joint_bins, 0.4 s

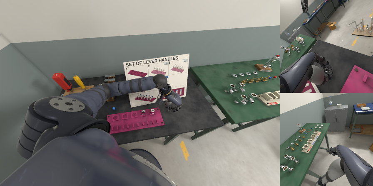R joints 52 62 -13 56 72 -71 37, 617 -614 1127, 38 57 -73, 70 -69 -17, 96, tips 15 -12 123, 21 106 124, 4 106 125, -13 107 122, -28 104 102. L joints 41 34 -52 113 63 -72 -12, 451 45 938, 0 0 -100, -32 95 0, 15, tips 15 -31 124, 24 -60 126, 6 -61 125, -9 -41 58, -21 -40 53. Torso joints 754. Base. Head 35 52. Camera 112 42 1458, 50 35 -79, 57 -82 0

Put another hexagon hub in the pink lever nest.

129 128 128 127 128 128 127 255 128 128 128 128 128 128 128 128 128 128 128 128 128 128 128 131 169 142 149 216 100 27 0 128 125 127 128 129 127 128 129 128 128 127 127 128 127 127 128 128 128 128 128 128
